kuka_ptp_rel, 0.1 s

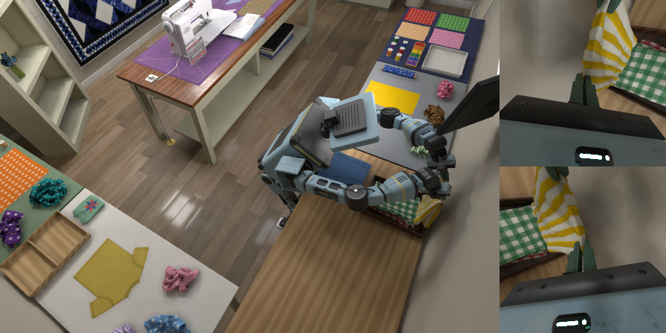R joints 139 14 -93 57 -91 65 -45, 741 -66 316, 59 23 -77, 80 -7 59, 4. L joints 130 12 -76 56 73 -73 -44, 741 54 314, 59 -23 -77, -80 -8 -59, 3. Torso joints 371. Base. Camera 326 -1022 1576, -33 46 -82, 87 48 -8

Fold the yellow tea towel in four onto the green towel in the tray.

R: PTP_REL {A1 -0.29, A2 -0.63, A3 0.02, A4 -1.39, A5 -0.09, A6 -0.40, A7 -0.88}
R: GRIP(5.8)
L: PTP_REL {A1 -0.16, A2 -0.50, A3 0.10, A4 -1.24, A5 -0.23, A6 0.75, A7 -0.79}
L: GRIP(0.0)
